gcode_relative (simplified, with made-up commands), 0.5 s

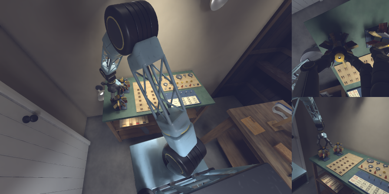R 645 274 179, 5 -2 -100, 87 -49 5, 24, tips 0 -27 175, 30 97 176, 0 20 177, -30 94 176. Camera 12 184 904, 60 -16 -79, -26 -96 0

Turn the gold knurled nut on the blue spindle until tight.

G91 G1 X-1.7 Y-1.3 Z0.0 A0.2 B0.5 C-54.1 S9.2
